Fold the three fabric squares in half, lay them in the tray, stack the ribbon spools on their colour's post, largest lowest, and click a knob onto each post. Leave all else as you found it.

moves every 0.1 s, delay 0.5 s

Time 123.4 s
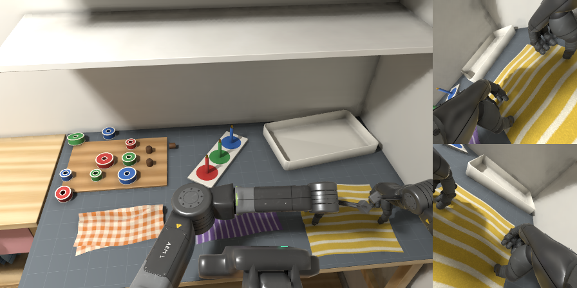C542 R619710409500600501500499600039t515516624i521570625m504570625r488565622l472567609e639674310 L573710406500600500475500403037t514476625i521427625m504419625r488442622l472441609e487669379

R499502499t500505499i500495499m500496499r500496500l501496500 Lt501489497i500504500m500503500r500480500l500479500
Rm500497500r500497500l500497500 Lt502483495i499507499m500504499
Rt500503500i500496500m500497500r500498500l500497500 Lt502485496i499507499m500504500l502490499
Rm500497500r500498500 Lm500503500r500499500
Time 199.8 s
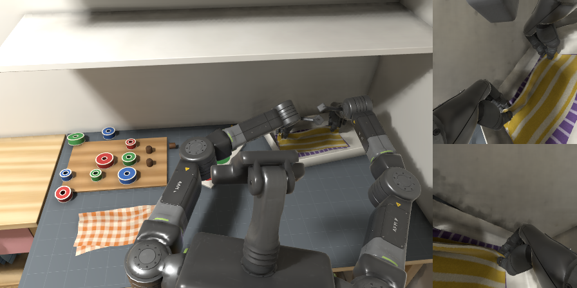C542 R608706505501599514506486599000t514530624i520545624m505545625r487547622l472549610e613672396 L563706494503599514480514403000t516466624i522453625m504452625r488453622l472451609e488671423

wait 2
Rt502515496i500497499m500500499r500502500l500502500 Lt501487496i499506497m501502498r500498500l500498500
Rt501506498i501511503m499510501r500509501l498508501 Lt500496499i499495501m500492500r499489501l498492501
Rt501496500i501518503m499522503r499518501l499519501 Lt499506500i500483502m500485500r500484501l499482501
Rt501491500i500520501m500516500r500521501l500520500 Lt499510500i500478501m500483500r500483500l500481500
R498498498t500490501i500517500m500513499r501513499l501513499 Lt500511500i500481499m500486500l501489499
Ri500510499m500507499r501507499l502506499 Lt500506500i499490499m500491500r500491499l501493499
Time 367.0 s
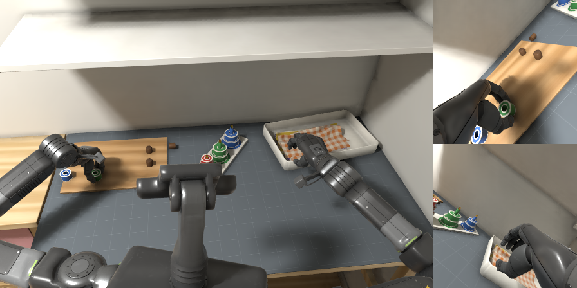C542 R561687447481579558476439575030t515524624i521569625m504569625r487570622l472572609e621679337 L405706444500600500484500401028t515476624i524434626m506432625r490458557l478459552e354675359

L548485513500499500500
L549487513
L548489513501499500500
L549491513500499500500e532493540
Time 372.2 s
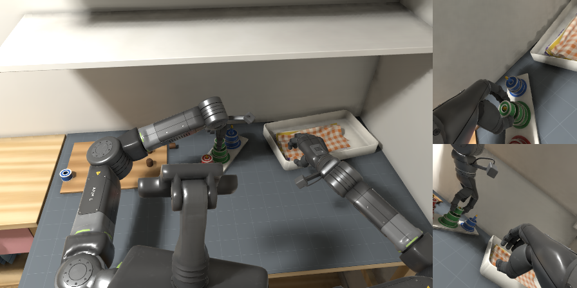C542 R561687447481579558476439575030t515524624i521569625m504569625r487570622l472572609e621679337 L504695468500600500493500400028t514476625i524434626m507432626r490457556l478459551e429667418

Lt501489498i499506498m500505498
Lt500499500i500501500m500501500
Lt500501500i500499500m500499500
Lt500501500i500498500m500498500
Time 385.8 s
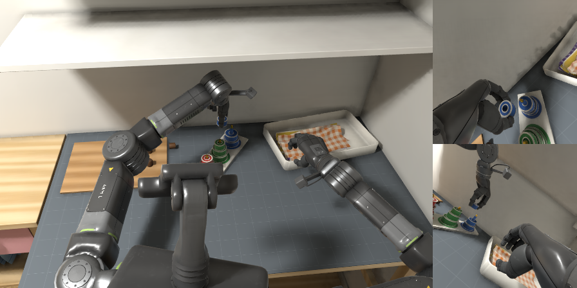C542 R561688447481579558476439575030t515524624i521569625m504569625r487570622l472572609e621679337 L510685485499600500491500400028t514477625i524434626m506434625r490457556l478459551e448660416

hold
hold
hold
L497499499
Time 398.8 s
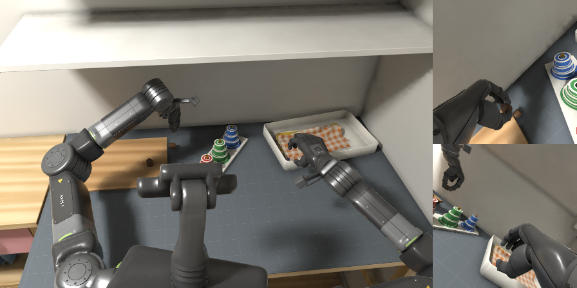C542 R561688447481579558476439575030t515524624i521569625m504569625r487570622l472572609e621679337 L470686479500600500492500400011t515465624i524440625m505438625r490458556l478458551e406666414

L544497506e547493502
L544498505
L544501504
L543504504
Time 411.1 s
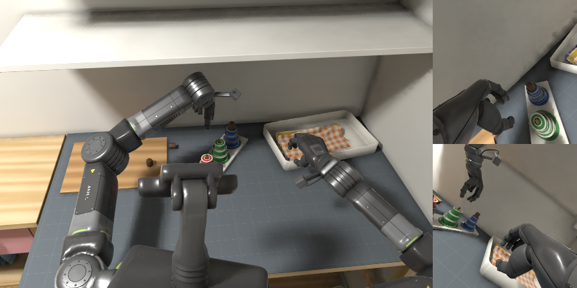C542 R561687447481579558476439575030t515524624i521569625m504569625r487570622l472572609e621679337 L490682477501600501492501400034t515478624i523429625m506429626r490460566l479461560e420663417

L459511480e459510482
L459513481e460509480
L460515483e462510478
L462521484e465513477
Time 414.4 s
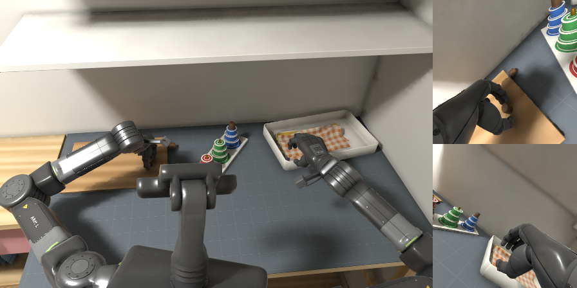C542 R561687447481579558476439575030t515524624i521569625m504569625r487570622l472572609e621679337 L446708458500600500492500400034t515478624i523429625m506429626r490460566l479461560e377680396

Lt500496500i500507500m500506500
Lt500496500i500506500m500506500
Lt500496500i500507500m500506500
Lt500500499i500503499m500501499
Lt501489497i499506498m500505497r500500499l500499499
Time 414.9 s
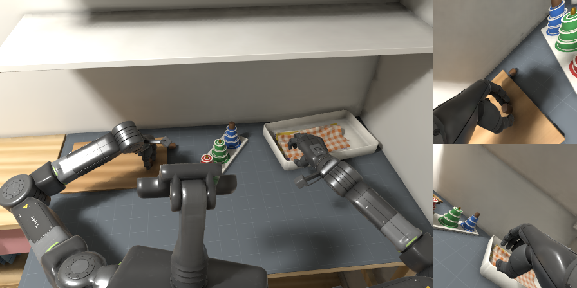C542 R561687447481579558476439575030t515524624i521569625m504569625r487570622l472572609e621679337 L446708458500600500492500400024t515473624i523433626m506434626r490460566l479461560e377680396

Lt502478492i498509496m500509495r500500497l501500497
Lt502475491i498510496m500510495l501500497
Li498511496m500511495r500500497l501500497
Li498512496m499512495r500500497l501500497
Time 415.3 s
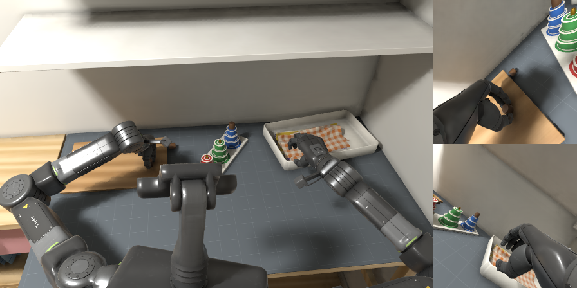C542 R561687447481579558476439575030t515524624i521569625m504569625r487570622l472572609e621679337 L446708458500600500492500400016t515471625i524440626m506440626r490460566l479461560e377680396

Li498513495r500500497
Lt502477491m499513494r500500497l500500498
Lt502476491r500499497l500500498
Ll500499498
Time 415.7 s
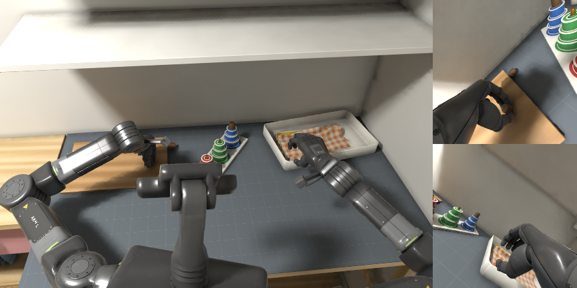C542 R561687447481579558476439575030t515524624i521569625m504569625r487570622l472572609e621679337 L446708458500600500492500400012t516468623i524441625m506441625r490460563l479461557e377680396

Lt502475491r500499498
L499495499t502475490i497513495r500499498l500499499
L499487499
L500475499
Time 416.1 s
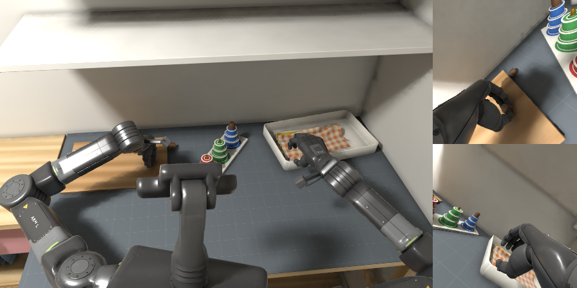C542 R561687447481579558476439575030t515524624i521569625m504569625r487570622l472572609e621679337 L446708458500600500492500400011t516468623i525442625m505441625r490460560l479461554e377680396

L502465500m500513493r499499499l500499499
L510462501e513483512
L521464503
L531471505500500500500
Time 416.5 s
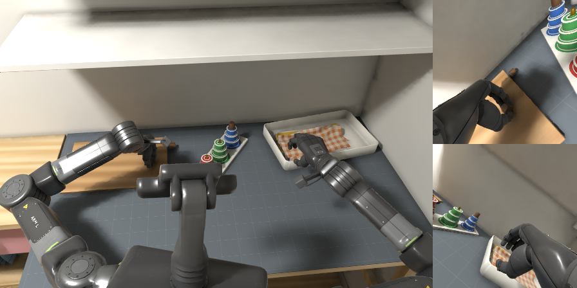C542 R561687447481579558476439575030t515524624i521569625m504569625r487570622l472572609e621679337 L446707458500600500492500400011t516467624i525442625m505441625r490459557l479460552e377680397

L537477506
L539482507
L541486506
L541489506
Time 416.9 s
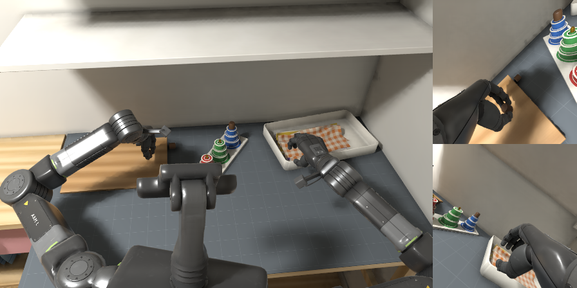C542 R561687447481579558476439575030t515524624i521569625m504569625r487570622l472572609e621679337 L448695459500600500492500400011t516467624i525442625m505441625r490458556l478459551e381674401

L542490506e537489516
L542492507e538489514
L542493507e539490512
L543495506e540493511
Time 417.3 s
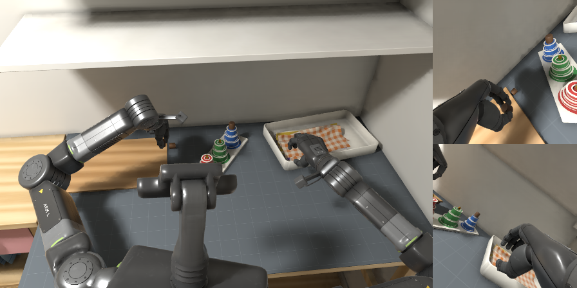C542 R561687447481579558476439575030t515524624i521569625m504569625r487570622l472572609e621679337 L461687461500600500492500400011t516467624i525442625m505441625r490458556l478459551e394670409

L543496505e540494509
L542499505e540496507
L541502505e539497505
L536506504e534500503
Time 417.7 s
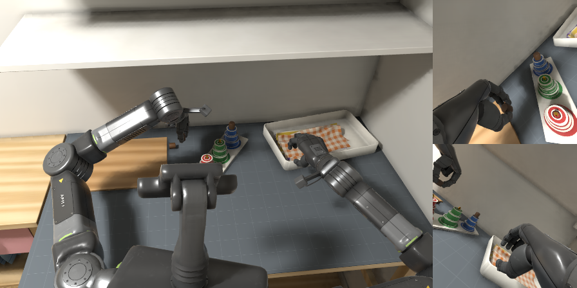C542 R561687447481579558476439575030t515524624i521569625m504569625r487570622l472572609e621679337 L478684464500600500492500400011t516467624i525442625m505441625r490458556l478459551e409666415

L527508503e525502502
L515505502
L506502500
L501499499501500499500
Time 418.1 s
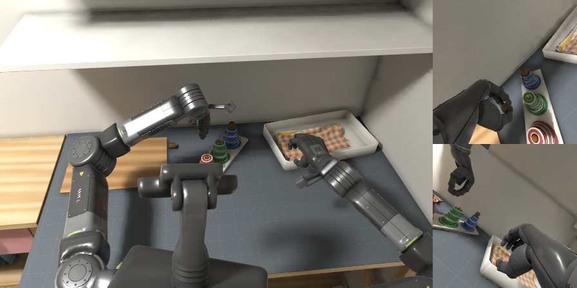C542 R561687447481579558476439575030t515524624i521569625m504569625r487570622l472572609e621679337 L494683466500600500492500400011t516467624i525442625m505441625r490458556l478459551e424663417

hold
hold
hold
hold
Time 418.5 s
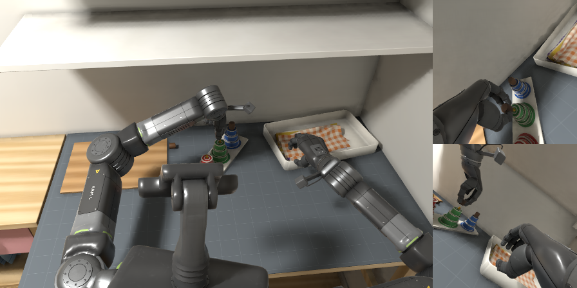C542 R561688447481579558476439575030t515524624i521569625m504569625r487570622l472572609e621679337 L504686468500600500492500400011t516467624i525442625m505441625r490458556l478459551e431664418

L498499499t501475490i496514494m500513494r500499500
hold
hold
L498499499
hold
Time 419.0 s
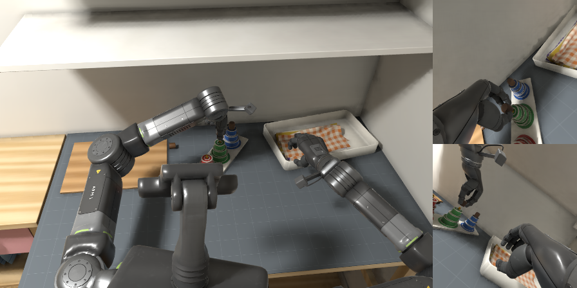C542 R561687447481579558476439575030t515524624i521569625m504569625r487570622l472572609e621679337 L504686468500600500492500400011t516467624i525442625m505441625r490458556l478459551e431664418

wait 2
L499500500
hold
L500501500
L500501500499500500500
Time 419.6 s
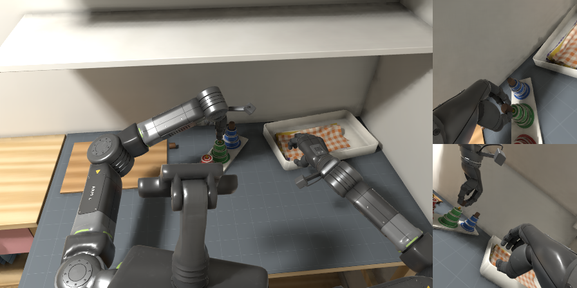C542 R561687447481579558476439575030t515524624i521569625m504569625r487570622l472572609e621679337 L504686468500600500492500400011t515467624i523442625m505441625r490457556l478459551e430664418

L500502500
L499502500
L499502499
L499502499
L499503499
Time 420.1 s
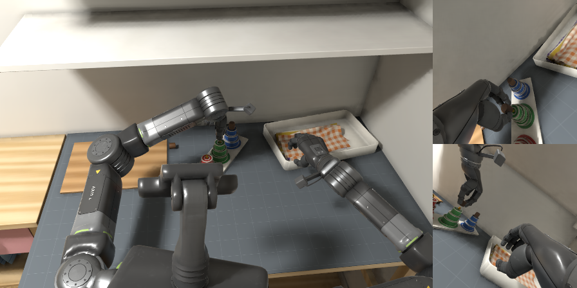C542 R561687447481579558476439575030t515524624i521569625m504569625r487570622l472572609e621679337 L504686468500600500492500400011t515467624i523442625m505441625r490457556l478459551e431664418

L498503499
L498503499
L499502499
L499502499
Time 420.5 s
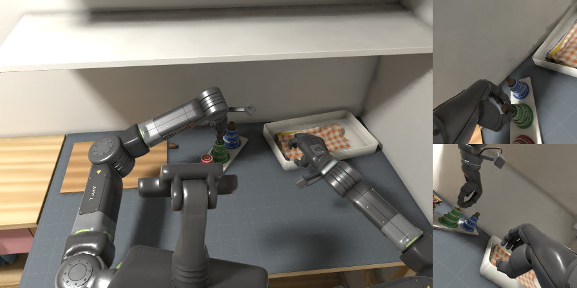C542 R561687447481579558476439575030t515524624i521569625m504569625r487570622l472572609e621679337 L504688468500600499492499400011t515467624i523442625m505441625r490457556l478459551e431665418

L499502499
L499502499
L499502499
L499502499
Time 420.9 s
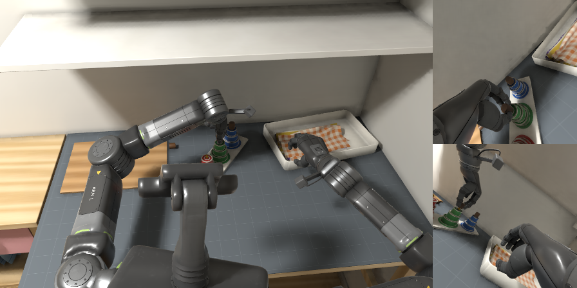C542 R561687447481579558476439575030t515524624i521569625m504569625r487570622l472572609e621679337 L504689468500600500492500400011t515467624i523442625m505441625r490457556l478459551e430666418

hold
hold
L499502500
L499504500
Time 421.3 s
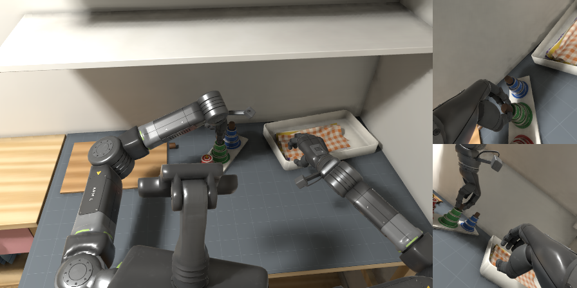C542 R561687447481579558476439575030t515524624i521569625m504569625r487570622l472572609e621679337 L504690468500600499492499400011t515467624i523442625m505441625r490457556l478459551e430666418

L499506500
L499507499
hold
L498507500
hold
L499507499
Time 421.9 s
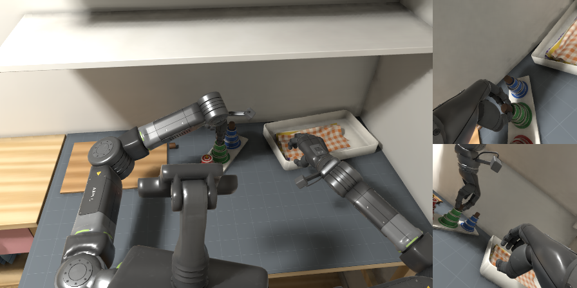C542 R561687446481579558476439575030t515524624i521569625m504569625r487570622l472572609e621679337 L504691468500600500492500400011t515468624i523442625m505441625r490457556l478459551e430667418

L499507499
L499508499
hold
hold
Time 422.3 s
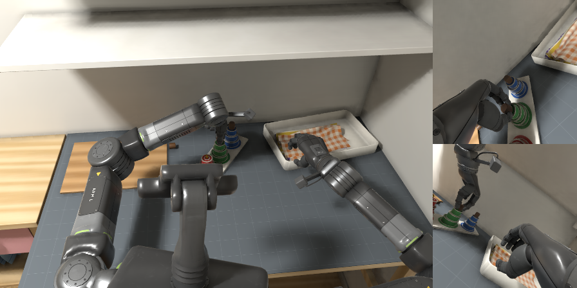C542 R561687446481579558476439575030t515524624i521569625m504569625r487570622l472572609e621679337 L504691468501600500492500400011t515468624i523442625m505441625r490457556l478459551e430667418

L499502499
L499505499
hold
L498505499
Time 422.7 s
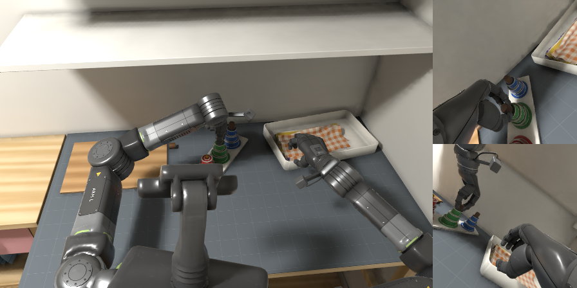C542 R561688446481579558476439575030t515524624i521569625m504569625r487570622l472572609e621679338 L504691468501600500492500400011t515468624i523442625m505441625r490457556l478459551e430667418

L498504499
L498503499
L498502499
hold
L499501499
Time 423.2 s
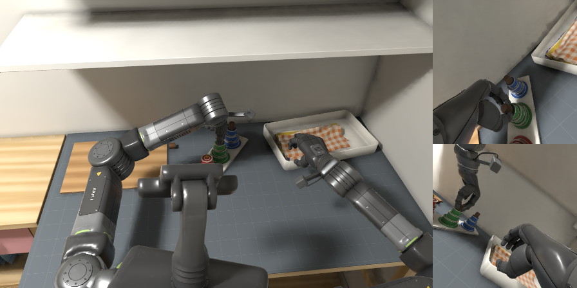C542 R561687446481579558476439575030t515524624i521569625m504569625r487570622l472572609e621679338 L504691468501600500492500400011t515468624i523442625m505441625r490457556l478459551e430667418

L499500499
hold
L498499499
L498498499
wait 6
Lt500487496i499507498m500507497
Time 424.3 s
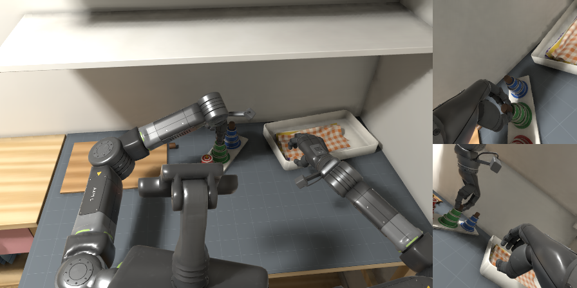C542 R561687447481579558476439575030t515524624i521569625m504569625r487570622l472572609e621679337 L504691468500600500492500400011t515468624i523442625m505441625r490457556l478459551e430667418

Lt500501500i500501500m500501500
L499498499i500499500m500499500
Lt500501500i499499500m500498500
Lt500501500i499498500m500497500
Lt500502500i500498500m500497500
Lt500508500i500490500m500490500r500502503l500500502
Li500488499m501491500r500503504l500501503
Lt500504500i500492500r500502506l501502506
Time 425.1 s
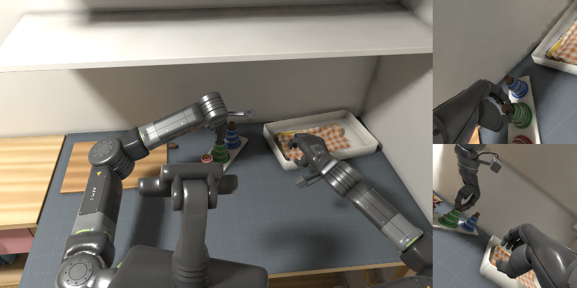C542 R561687447481579558476439575030t515524624i521569625m504569625r487570622l472572609e621679337 L504691468500600500492500400015t515471624i524440625m505440625r490457556l478459551e430667418

Li500498500
Lr500500504l500500503
Ll500500502
L499497499r500500502l500500502
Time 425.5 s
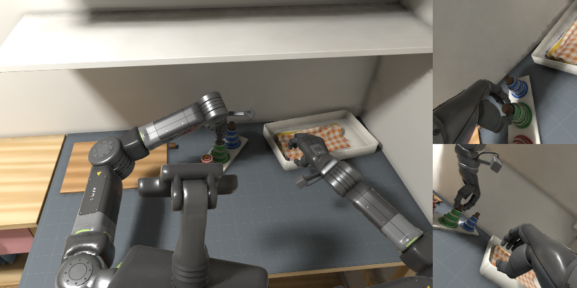C542 R561687447481579558476439575030t515524624i521569625m504569625r487570622l472572609e621679337 L504691468500600499492500400028t515476624i523433626m505433625r490458558l478459552e430667418

L498493499r500500502
L498487499
L499481499
L499480499
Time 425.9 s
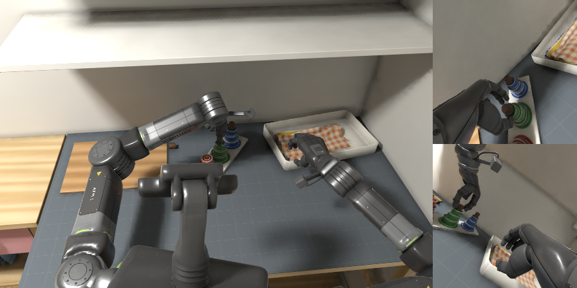C542 R561687447481579558476439575030t515524624i521569625m504569625r487570622l472572609e621679337 L504691468500600499492499400034t515478624i523428625m506429625r490460564l478460557e430667418

L499483499
L499490499
L499495499
hold
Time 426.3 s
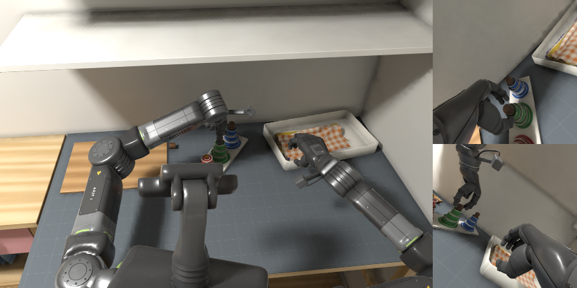C542 R561687447481579558476439575030t515524624i521569625m504569625r487570622l472572609e621679337 L504688468500600499492499400034t515478624i523429625m506429625r490460566l478461559e431665418

hold
hold
Lt500501501i500499501m500501500
Lt500508502i499490502m499509494
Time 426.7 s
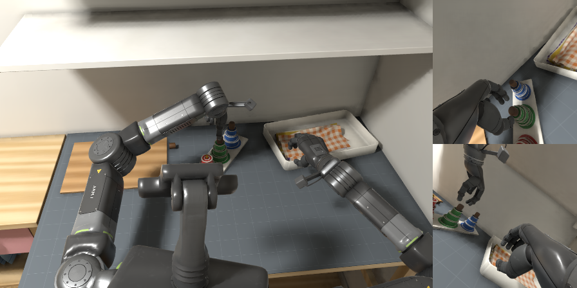C542 R561687447481579558476439575030t515524624i521569625m504569625r487570622l472572609e621679337 L504683468500600499492499400034t515478624i523429625m506429625r490460566l478460559e432663418

Lt500520501i496478501m499520479
Lt500528499i495473499m500525461
Lt500525497i494478496m501517463
Li495488497m501506477
Lm501502491
Li499497499m500500495
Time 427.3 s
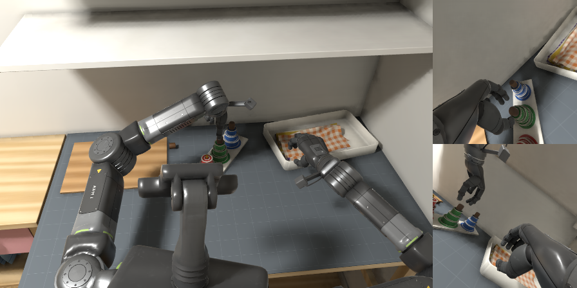C542 R561687447481579558476439575030t515524624i521569625m504569625r487570622l472572609e621679337 L504682468500600499492499400039t515483626i523421627m505436621r490460566l478460559e432663418

Lm500499496
Lm500499497
hold
L498499500500499500500t500490501i500505501
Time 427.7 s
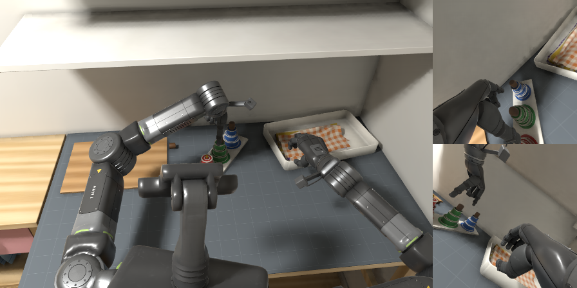C542 R561687447481579558476439575030t515524624i521569625m504569625r487570622l472572609e621679337 L504682468500600499492499400069t515511623i516396624m506457579r490460566l478460559e432663418

L494499501500499501500t500485502i500510502
L489499502501498502500t500485501i500512501
L483499504501498503500t500488500i500513500
L480499505500497504500t500490500i500512500
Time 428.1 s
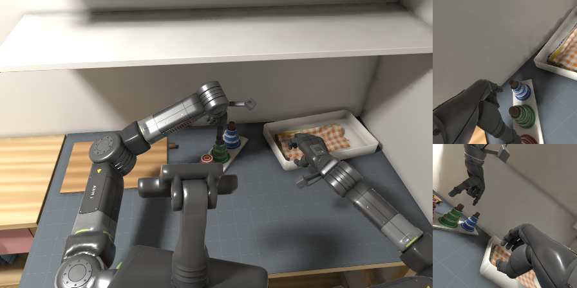C542 R561687447481579558476439575030t515524624i521569625m504569625r487570622l472572609e621679337 L504682468500600499492499400071t515512623i515394624m506457575r490460566l478460559e432663418

L479500506500497504500t500488500i500512500
L479500506500497504500t500488500i500513500
L479501506500497504500t500495500i500508500e492497499
L478501506500497505500t500495499i500506499m500500499r500500499
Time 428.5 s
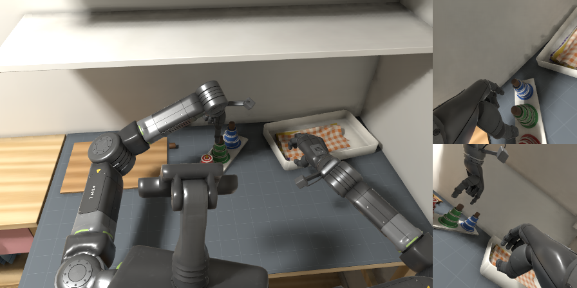C542 R561687447481579558476439575030t515524624i521569625m504569625r487570622l472572609e621679337 L501683469498600500495500400046t515494625i515409625m506457574r490460566l478460559e431662418

L478501506501496505500t500502500i500501500m500499500r501500500
L479502506501497505500t500498500i500503500m500500501r500500501
L479502506500497505500t501491499i501510499m500500499r500500499l501500499
L479503506500497505500t500499500i500501500m500501500r499500500l501500500
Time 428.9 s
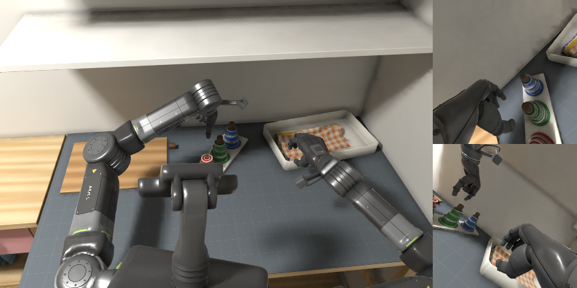C542 R561687447481579558476439575030t515524624i521569625m504569625r487570622l472572609e621679337 L493683472493600500498499400026t515482625i515424625m506457574r490460566l478460559e427662417

L480503505500496505500t500495499i500504499
L480505505500496505500t499503501i499496501m500500501r500500501
L481507506500497505500t500502500
L481509506500497505500
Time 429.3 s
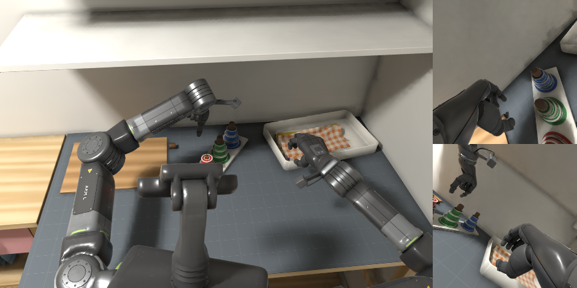C542 R561687447481579558476439575030t515524624i521569625m504569625r487570622l472572609e621679337 L485684474486599500503500400020t515478624i516429625m506456574r490460566l479460559e424661417

L482511505499497505500
L483512504499497505500
L484513504500497505500
L485514505500498505500
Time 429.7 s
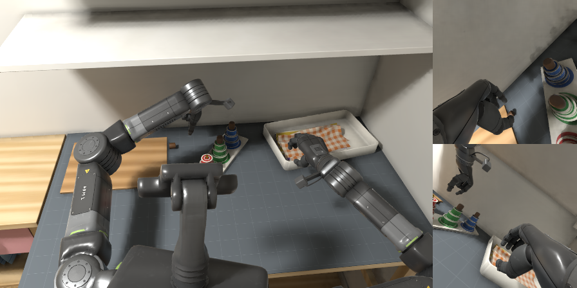C542 R561687447481579558476439575030t515524624i521569625m504569625r487570622l472572609e621679337 L478686477480598499507500400020t515478624i515428625m506457574r490460566l479461559e422662417

L486515504500498505500e497504500
L486516504499498504500e497504500
L487516503499498504500
L488515503499498504500
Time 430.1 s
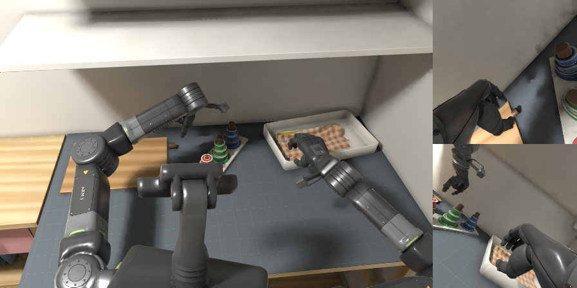C542 R561687447481579558476439575030t515524624i521569625m504569625r487570622l472572609e621679337 L471691479473596497511500401022t515479624i515428626m506457575r490460566l479461559e420664417

L490511503500498503500
L494506501500499502500
L497502500
hold
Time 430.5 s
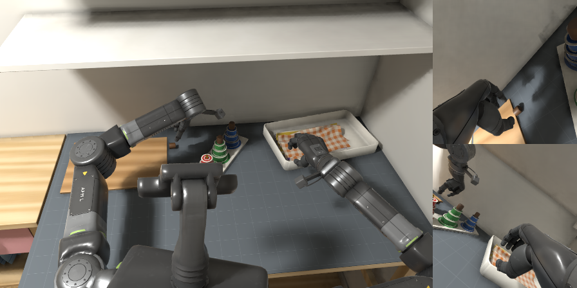C542 R561687447481579558476439575030t515524624i521569625m504569625r487570622l472572609e621679337 L466697481468595495514500401022t515479624i515428626m506457575r490460566l479461559e418666417

L499499499
hold
hold
L499501499
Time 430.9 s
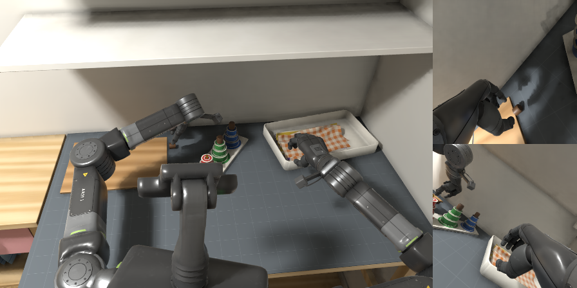C542 R561687447481579558476439575030t515524624i521569625m504569625r487570622l472572609e621679337 L464700482465593495515500401022t515479624i515428626m506457575r490460566l479461559e418667417

L499503499
L499505500
L499505500
L499505499500499500500
L499505499
L499505499
L499505499
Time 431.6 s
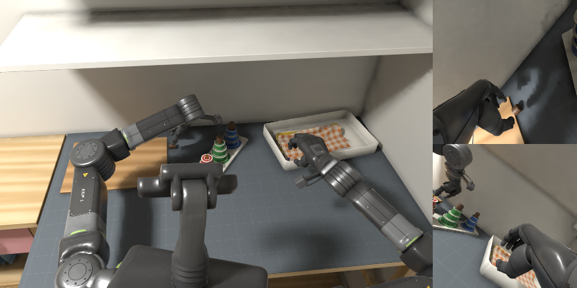C542 R561687447481579558476439575030t515524624i521569625m504569625r487570622l472572609e621679337 L464701481465593495515500401022t515479624i515428626m506457575r490460566l479461559e418668417

L498506499
L498506499
L498506500
L499505500
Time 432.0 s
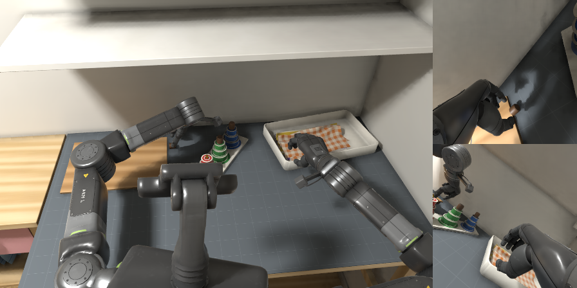C542 R561687447481579558476439575030t515524624i521569625m504569625r487570622l472572609e621679337 L463704482464593494516500401022t515479624i515428626m506457575r490460566l479461559e418669417

L499505500
L499505499
L499505499
L499505499
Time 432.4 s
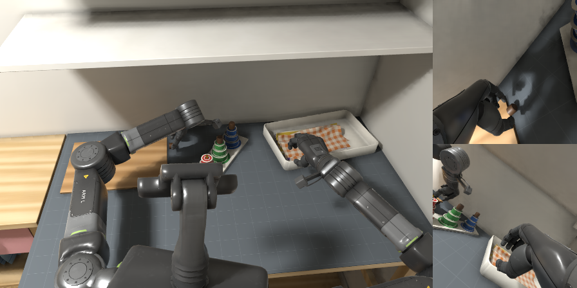C542 R561687447481579558476439575030t515524624i521569625m504569625r487570622l472572609e621679337 L463706482464593494516500401022t515479624i515428626m506457575r490460566l479461559e418671417

L499504499500499500500
L499503499
hold
hold
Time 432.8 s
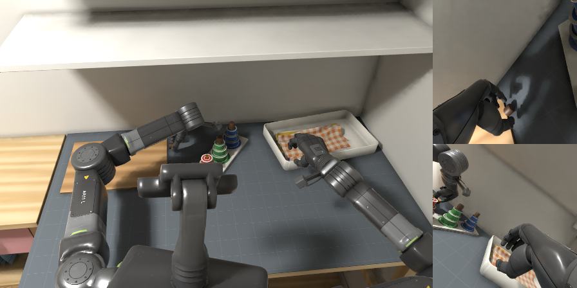C542 R561687447481579558476439575030t515524624i521569625m504569625r487570622l472572609e621679337 L463709482464593494516500401022t515479624i515428626m506457575r490460566l479461559e417672417

Lt500499500i500502499
Lt500495501i500506500
Lt500495500
Lt500495500i500505500
